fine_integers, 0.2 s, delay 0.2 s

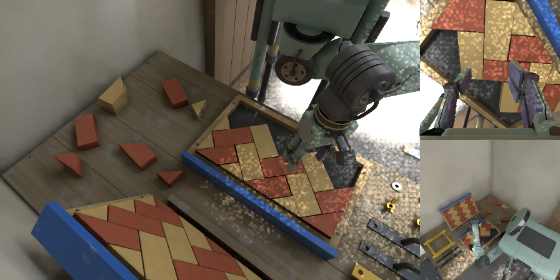R 522 98 948, 0 0 -100, 60 -80 0, 64. Base. Camera 860 20 1454, -48 -23 -84, -42 91 -1
52170,9791,94803,29783,9966,66,6438,0,0,0

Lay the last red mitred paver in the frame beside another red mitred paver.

55503,-905,94816,28897,12287,-8,6439,7,0,0
